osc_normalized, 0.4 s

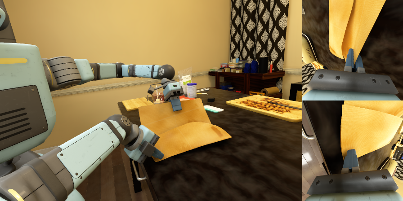R 431 296 16, 37 57 -73, 40 62 68, 0. L 430 511 103, 34 -35 -87, -59 64 -49, 2. Camera 645 -95 310, -47 85 -24, 88 46 -10

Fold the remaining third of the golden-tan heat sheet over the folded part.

[-0.001, 0.003, 0.000, 0.000, 0.000, 0.000, 1.00, 0.080, -0.102, 0.068, 0.507, 0.466, -0.034, 1.00]
